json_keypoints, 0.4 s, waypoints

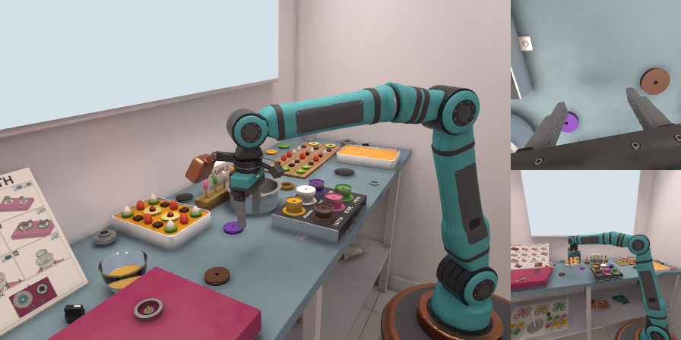R 413 639 114, 1 0 -100, -43 90 -1, 85. Base. Camera -202 1181 524, 69 -64 -33, -68 -73 -2
{"arm": {"points": [412.7, 639.2, 234.3, 435.8, 591.4, 114.6, 390.8, 685.9, 113.9]}, "base": [0.0, 0.0, 0.000]}

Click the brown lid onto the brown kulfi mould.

{"arm": {"points": [392.2, 747.5, 193.9, 408.4, 697.6, 74.0, 376.5, 797.2, 73.9]}, "base": [0.0, -0.2, 0.000]}
